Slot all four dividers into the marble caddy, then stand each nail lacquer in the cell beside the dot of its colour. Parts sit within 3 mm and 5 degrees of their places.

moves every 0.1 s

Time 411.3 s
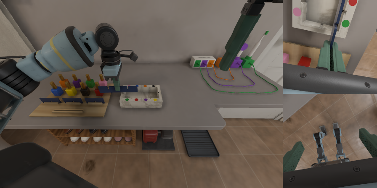C542 R550523286500600499593500464110e604496239 L478579346502600500499500400003e408545317

L550502514
L542503512
L532503509500500499500
L521502506
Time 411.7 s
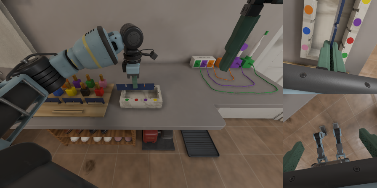C542 R550523287500600499593500464110e604496239 L496580351503600500499500400003e426545321

L513503503
L508503502
L504503502
hold
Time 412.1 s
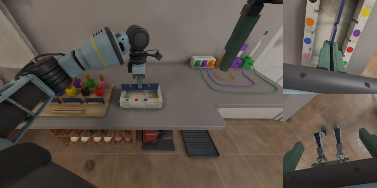C542 R550523287500600499593500464110e604496239 L501582352503600500499500400003e430545322

hold
hold
hold
L503500498
L505501497500501500500
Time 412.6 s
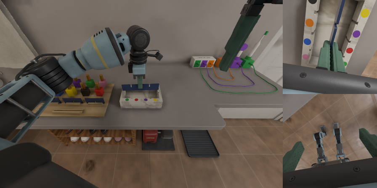C542 R550523287500600499593500464110e604496239 L501582352504600500499500400003e431546322

L504504497
L501507499
L500508500
L500507500
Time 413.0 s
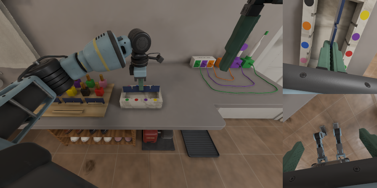C542 R550523287500600499593500464110e604496239 L502584351504600500498500400003e431547322

L499504500
L498502500
L498503500500500502500
L500506500500500503500
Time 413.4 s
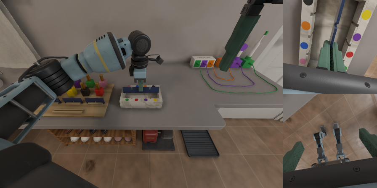C542 R550523287500600499593500464110e604496239 L502586351502600500498500400003e431548322

L500510500500500503500
L501512500
L501512500e500502500
L500513500
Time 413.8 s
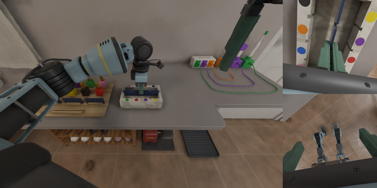C542 R550523287500600499593500464110e604496239 L502591351500600500498500400003e432549322

L500512500
L500510500
L500505500
hold
